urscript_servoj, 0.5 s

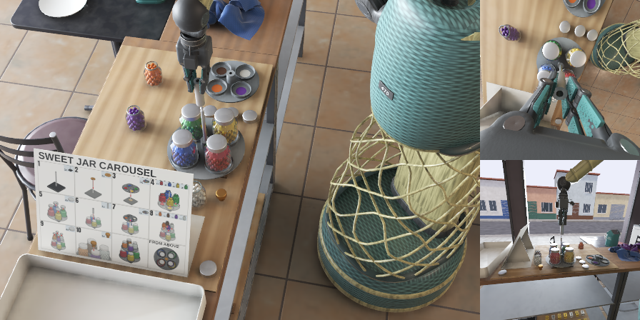R joints 158 24 16 115 -35 -53 -19, 643 -243 1116, 1 1 -100, -74 67 0, 19. Torso joints 628. Base. Camera 1120 878 2388, -28 -53 -80, -87 50 -3
servoj([2.7645, 0.4212, 0.2713, 2.0148, -0.6117, -0.9260, -0.3239])
rq_move(211)
set_torso([0.628])
set_base([0.000, 0.000, 0.0000])

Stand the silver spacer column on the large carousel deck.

servoj([2.7411, 0.4150, 0.2633, 2.0215, -0.6220, -0.8947, -0.3189])
rq_move(234)
set_base([0.000, 0.000, -0.0002])
